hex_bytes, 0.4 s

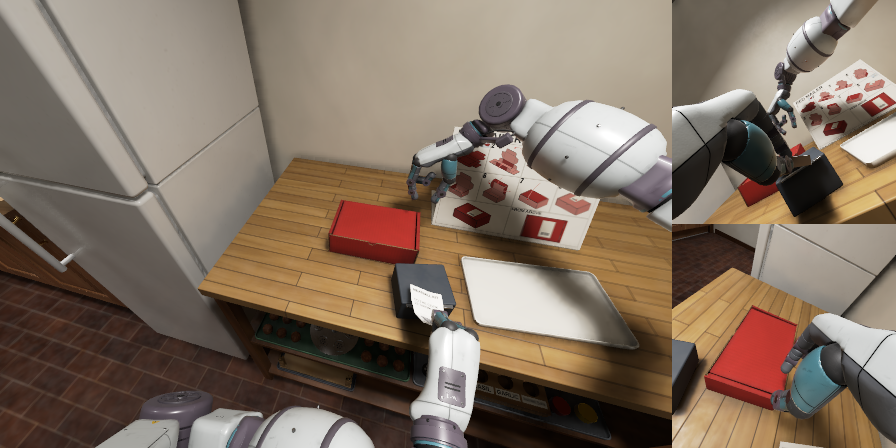R 241 434 554, -2 99 -16, -94 3 33, 17, tips 21 32 153, 23 84 155, 9 55 93. L 192 467 204, 19 64 74, -17 76 -62, 0, tips 21 -47 152, 25 -62 154, 9 -55 82. Base. Head -2 44. Camera 593, 0 70 71, 100 0 0

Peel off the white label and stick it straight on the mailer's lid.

800800800800800800DB680080080080080080080080080079E5B05C9824708708FEC8127C17ED80C8397EB8008007EA800800800800800
